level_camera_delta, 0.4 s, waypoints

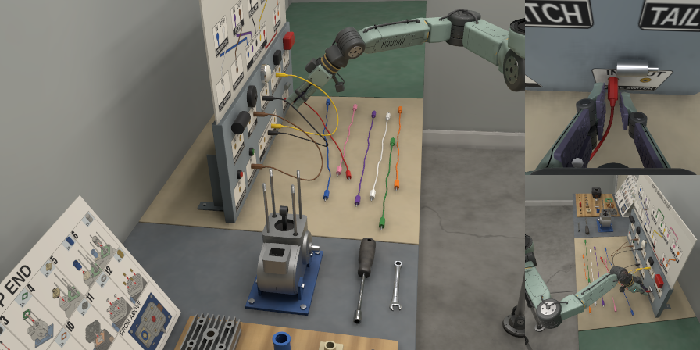R 40 753 1690, -67 72 15, 21 0 98, 18. Base. Camera 812, -4 52 86, 100 8 0

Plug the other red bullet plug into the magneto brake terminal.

R504497499500500501504 B500500500
